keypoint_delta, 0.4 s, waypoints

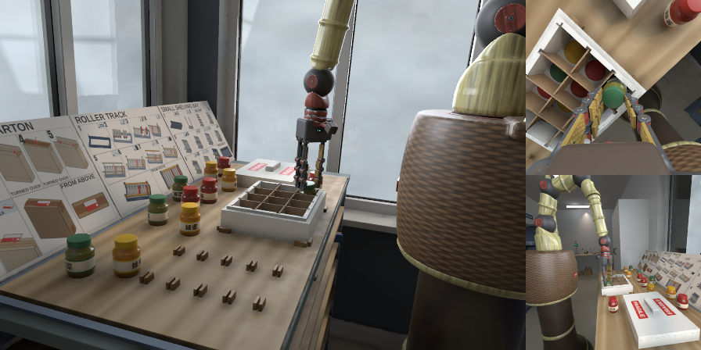R 149 287 1047, -1 100 0, 89 1 46, 41. Base. Camera 395, 1 26 97, 100 -6 0

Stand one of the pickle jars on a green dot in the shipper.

R501501500492501494512500504 B500500500
